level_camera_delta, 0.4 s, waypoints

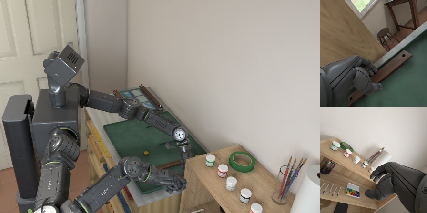R 103 842 825, 42 91 4, 90 -42 10, 29, tips 13 19 105, 20 60 105, 5 60 105, -8 34 55, -18 32 50. L 193 1133 1221, 0 100 0, -49 0 87, 28, tips 12 -19 104, 21 -60 106, 5 -60 105, -8 -34 55, -18 -32 50. Base. Camera 2000, 3 52 85, 100 -6 0

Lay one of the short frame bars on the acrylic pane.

R500500500500500500501t500500500i500500500m500500500r500501499l500500499 L493501512500500500501t500500500i499500500m500500500r500500500l500500500 B500500500
